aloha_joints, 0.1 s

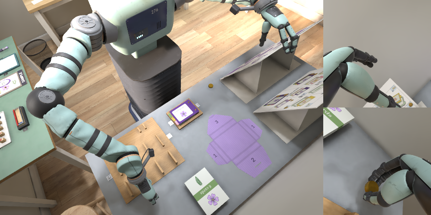R joints 86 68 -107 86 63 -37 85, 600 -351 69, 0 0 -100, 99 -13 0, 18, tips 13 22 105, 21 52 105, 6 53 105. L joints 60 63 -17 127 80 -104 81, 525 209 390, 43 -6 -90, -89 14 -43, 81, tips 13 10 103, 18 -89 104, 3 -89 105. Torso joints 237. Base. Camera 714 -304 819, -45 22 -86, 57 82 -9
[1.043, 1.100, -0.299, 2.211, 1.393, -1.809, 1.420, 1.00, 0.013, 0.010, 0.103, 0.018, -0.089, 0.104, 0.003, -0.089, 0.105, 1.499, 1.183, -1.876, 1.501, 1.096, -0.644, 1.476, 0.22, 0.013, 0.022, 0.105, 0.021, 0.052, 0.105, 0.006, 0.053, 0.105, 0.237, 0.000, 0.000, 0.000]

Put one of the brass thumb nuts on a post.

[1.041, 1.098, -0.300, 2.209, 1.390, -1.807, 1.418, 1.00, 0.013, 0.010, 0.103, 0.018, -0.089, 0.104, 0.003, -0.089, 0.105, 1.528, 1.212, -1.856, 1.653, 1.050, -0.674, 1.463, 0.03, 0.014, 0.032, 0.103, 0.019, 0.048, 0.104, 0.005, 0.048, 0.103, 0.237, 0.000, 0.000, 0.000]
